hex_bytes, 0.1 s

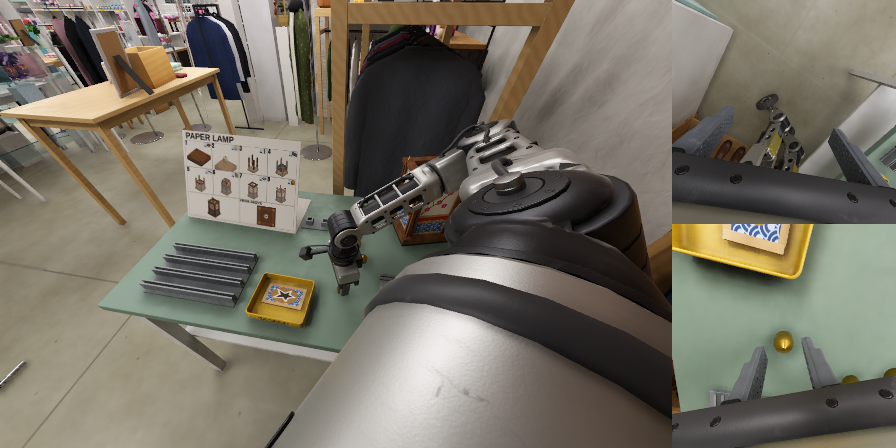R 16 534 312, -1 100 0, -25 0 97, 41. L -410 242 -259, 0 100 0, -20 0 98, 110. Base. Head -50 45. Camera 573, 0 71 71, 100 0 0

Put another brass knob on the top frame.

803801865800800800A05800800800800800800000800800800800800
